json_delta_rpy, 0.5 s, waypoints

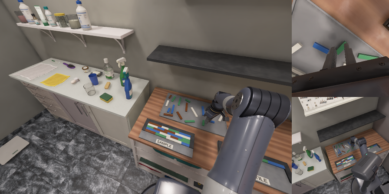R 600 -36 882, -1 -1 -100, -80 60 0, 22. Base. Camera 17 187 1535, 67 29 -69, 40 -92 0

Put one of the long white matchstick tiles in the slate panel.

{"arm": {"position": {"x": 93.1, "y": 88.3, "z": -12.6}, "rotation": {"roll": 0.3, "pitch": -0.6, "yaw": -21.7}}, "base": {"forward": 0.0, "left": -0.1, "turn_left": 0.0}}
